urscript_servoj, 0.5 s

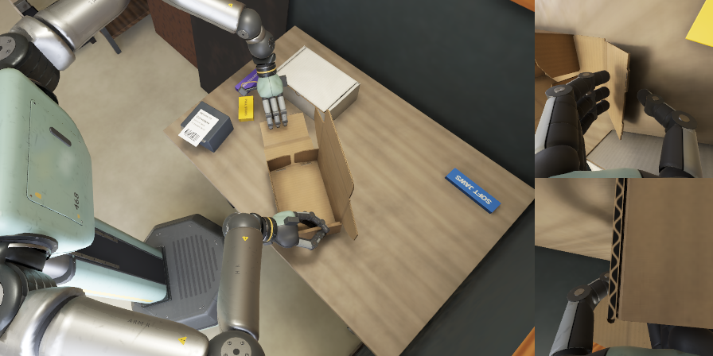R joints 83 33 -121 112 -41 -73 60, 594 -160 72, 82 -12 -56, 5 99 -13, 4, tips 0 -6 143, 23 18 147, 0 16 147, -23 -8 141. L joints 89 45 -122 77 -38 35 38, 578 232 42, -4 -57 -82, 4 82 -57, 37, tips 0 27 145, 23 -27 147, 0 -27 147, -23 -27 147. Torso joints 778. Base. Camera 496 -374 967, 0 41 -91, 96 -25 -11
servoj([1.4430, 0.5747, -2.1079, 1.9548, -0.7099, -1.2810, 1.0445]) # right
rq_move(246) # right
set_thumb([0.000, -0.006, 0.143]) # right
set_index([0.023, 0.018, 0.147]) # right
set_middle([0.000, 0.016, 0.147]) # right
set_ring([-0.023, -0.008, 0.141]) # right
servoj([1.5519, 0.7892, -2.1223, 1.3417, -0.6618, 0.6166, 0.6651]) # left
rq_move(181) # left
set_thumb([0.000, 0.027, 0.145]) # left
set_index([0.023, -0.027, 0.147]) # left
set_middle([0.000, -0.027, 0.147]) # left
set_ring([-0.023, -0.027, 0.147]) # left
set_torso([0.778])
set_base([0.000, 0.000, 0.0000])

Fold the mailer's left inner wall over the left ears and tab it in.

servoj([1.4382, 0.5653, -2.1189, 1.9393, -0.7078, -1.2707, 1.0392]) # right
rq_move(255) # right
set_thumb([0.000, 0.010, 0.135]) # right
set_index([0.023, 0.005, 0.143]) # right
set_middle([0.000, 0.003, 0.142]) # right
set_ring([-0.023, -0.006, 0.142]) # right
servoj([1.5146, 0.8072, -2.0335, 1.3883, -0.5681, 0.6899, 0.7441]) # left
rq_move(180) # left
set_thumb([0.000, 0.028, 0.145]) # left
set_torso([0.777])
set_base([0.000, 0.000, 0.0007])
